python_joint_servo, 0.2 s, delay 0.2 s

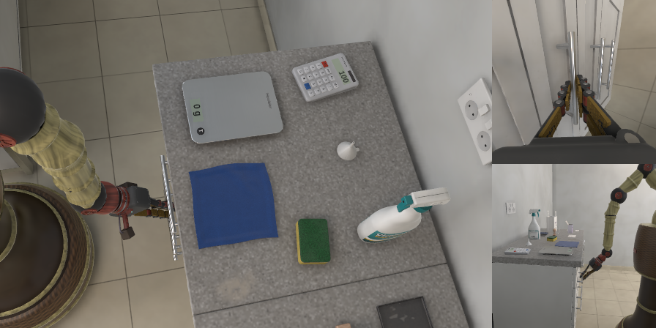R joints 11 45 82 53 -12 -39 -90, 561 -70 34, 64 0 -77, -77 0 -64, 11. Torso joints 332. Camera 535 -436 1315, 19 33 -92, 97 -20 12
arm.servo_j([0.200, 0.780, 1.429, 0.922, -0.205, -0.683, -1.565])
arm.gripper.move(0.011)
torso.move(0.332)

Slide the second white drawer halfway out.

arm.servo_j([0.209, 0.744, 1.446, 0.964, -0.213, -0.670, -1.567])
arm.gripper.move(0.000)
